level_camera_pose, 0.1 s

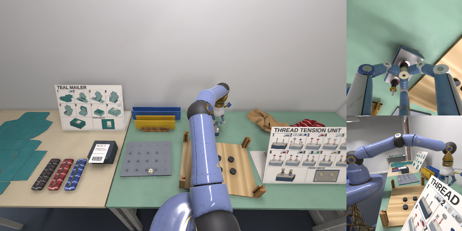R 260 712 675, 1 100 -1, -8 -1 -100, 18, tips 0 -18 132, 14 8 132, -15 8 133. Base. Camera 789, 0 69 72, 100 0 0
R565678419501600499492499400018t500500500i500500500m500500500 B500500500

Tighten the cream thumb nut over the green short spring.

R565678419501600499491499400003t500505497i492497495m509493493
